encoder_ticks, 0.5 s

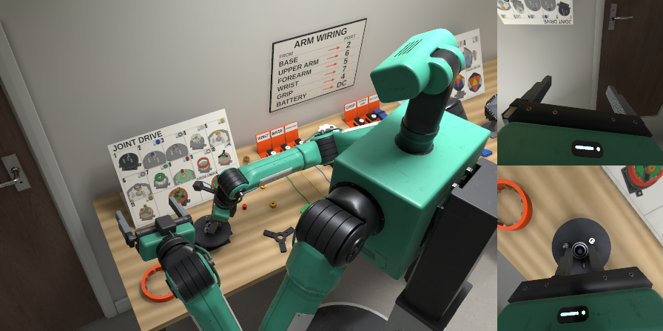R joints 51 -4 -77 85 -144 84 39, 512 203 881, 25 22 -94, 67 -75 1, 31. L joints -1 28 62 142 -100 78 -22, 401 469 1265, 97 -23 -7, 24 95 19, 110. Torso joints 721. Base. Camera -191 769 1996, 50 -52 -69, -72 -70 1
2627,2006,1172,3014,415,3002,2486,31,2039,2369,2749,3658,913,2935,1802,110,721,0,0,2048

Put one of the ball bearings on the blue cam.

2624,2006,1169,3015,413,3000,2488,21,2039,2368,2749,3658,913,2935,1801,110,721,0,0,2048
